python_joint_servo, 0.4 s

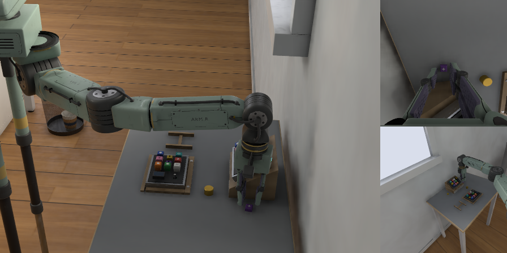R joints 57 96 -87 48 93 -96 -80, 803 -363 846, 1 0 -100, -95 30 -1, 28. Torso joints 591. Base. Camera 603 -1417 1694, 4 85 -52, 100 -3 2
arm.servo_j([0.988, 1.677, -1.515, 0.844, 1.617, -1.677, -1.399])
arm.gripper.move(0.028)
torso.move(0.591)
base.move(0.000, 0.000, 0.000)

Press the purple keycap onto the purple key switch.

arm.servo_j([0.991, 1.645, -1.520, 0.856, 1.597, -1.653, -1.406])
